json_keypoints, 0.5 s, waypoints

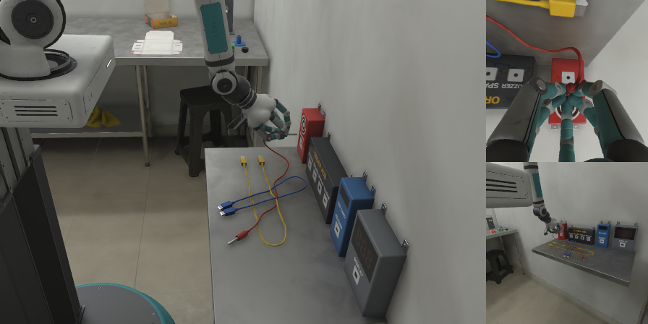R 611 257 901, 71 12 -69, 44 68 58, 6, tips 0 -15 145, 17 2 145, 6 7 143, -6 8 143, -8 -4 143. Camera 398 -819 1511, 8 83 -55, 100 -6 4
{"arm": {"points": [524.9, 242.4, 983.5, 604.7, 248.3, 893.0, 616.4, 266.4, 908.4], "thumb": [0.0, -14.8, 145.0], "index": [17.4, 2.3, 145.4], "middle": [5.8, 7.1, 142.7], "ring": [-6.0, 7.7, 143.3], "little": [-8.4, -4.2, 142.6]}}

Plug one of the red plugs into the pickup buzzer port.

{"arm": {"points": [526.9, 241.2, 982.9, 606.7, 257.0, 894.1, 614.5, 271.7, 906.1], "thumb": [0.0, -7.8, 141.3], "index": [3.3, -0.9, 139.3], "middle": [1.9, 3.0, 139.4], "ring": [-1.8, 2.6, 139.6], "little": [-3.6, -1.2, 139.3]}}
